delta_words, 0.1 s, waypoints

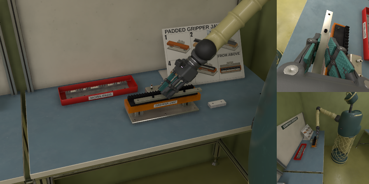R 109 777 1187, -68 70 -21, -30 0 95, 21. Camera 936, 0 55 84, 100 1 0

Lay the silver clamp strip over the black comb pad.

R left 10 away 40 tipright 1 close 21
